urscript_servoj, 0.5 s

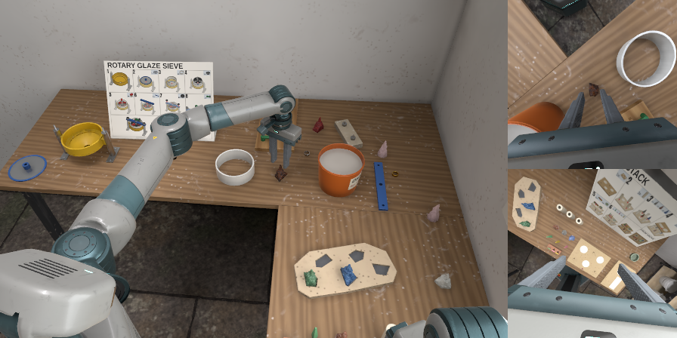R joints 125 47 -91 111 -59 104 -108, 484 -244 399, 0 0 -100, -8 -100 0, 128. L joints 82 55 -80 60 84 -91 -145, 683 575 90, 0 0 -100, -51 86 0, 39. Torso joints 667. Base. Camera 230 -306 1096, 26 64 -72, 91 -41 -3
servoj([2.1758, 0.8232, -1.5847, 1.9355, -1.0256, 1.8167, -1.8799]) # right
rq_move(0) # right
servoj([1.4306, 0.9570, -1.3915, 1.0501, 1.4713, -1.5864, -2.5255]) # left
rq_move(178) # left
set_torso([0.667])
set_base([0.000, 0.000, 0.0000])

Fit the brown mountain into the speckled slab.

servoj([2.1762, 0.8237, -1.5845, 1.9365, -1.0248, 1.8169, -1.8792]) # right
servoj([1.3704, 0.9275, -1.3868, 0.9804, 1.4566, -1.5176, -2.5647]) # left
rq_move(192) # left
